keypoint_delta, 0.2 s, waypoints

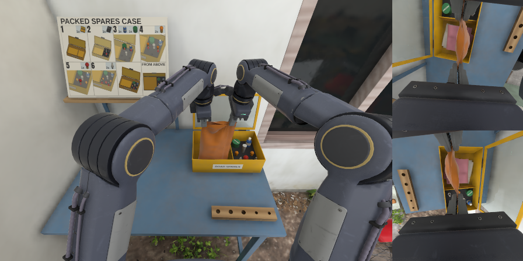R 139 405 509, -9 98 20, -5 -20 98, 3. L 30 406 503, 7 98 21, 4 21 -98, 2. Base. Head 0 41. Camera 697, 0 66 75, 100 0 0

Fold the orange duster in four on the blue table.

R500506506501500508501501499 L500506507501501499501498508 B500500500
